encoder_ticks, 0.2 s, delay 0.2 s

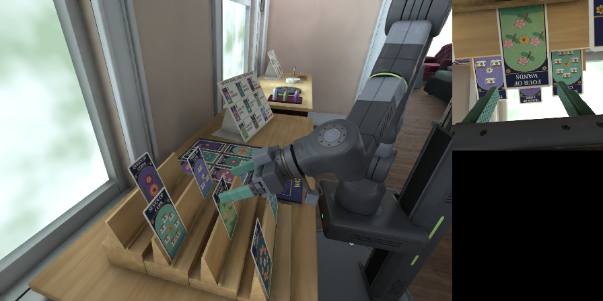R joints -61 22 107 -78 50 116, 458 342 171, 85 -2 -53, 2 100 0, 87. Torso joints 289. Base. Camera 375 724 467, 21 -85 -48, -97 -24 0
1357,2298,3267,1161,2615,3371,87,289,0,0,2048

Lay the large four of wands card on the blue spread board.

1391,2332,3271,1103,2586,3420,87,289,0,0,2048
